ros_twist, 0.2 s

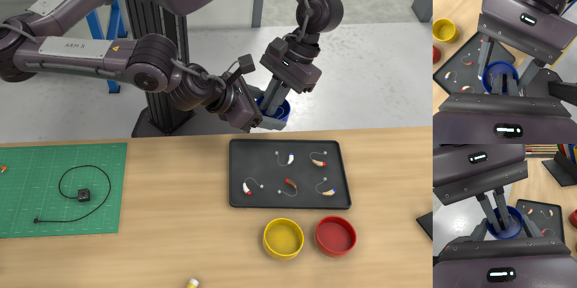R 499 -217 111, 41 71 -58, 87 -50 0, 73. L 491 -215 113, -8 -45 -89, -98 17 0, 9. Camera 756 -675 702, -39 43 -81, 74 67 0

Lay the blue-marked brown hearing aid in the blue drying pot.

right_twist: {linear: {x: 0.000, y: 0.000, z: 0.000}, angular: {x: 0.00, y: 0.00, z: 0.00}}
right_gripper: {position: 0.068}
left_twist: {linear: {x: 0.003, y: -0.002, z: -0.004}, angular: {x: 0.00, y: 0.00, z: 0.00}}
left_gripper: {position: 0.016}
